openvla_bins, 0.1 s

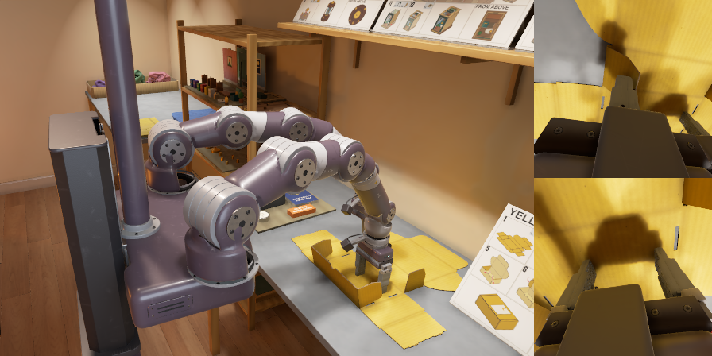R 293 288 1199, -1 91 41, 46 36 -81, 83. L 317 185 1318, 14 93 35, 45 26 -86, 0. Base. Camera 756, 2 -92 -40

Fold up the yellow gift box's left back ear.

128 128 128 128 128 128 229 131 137 126 125 129 125 0 128 128 128
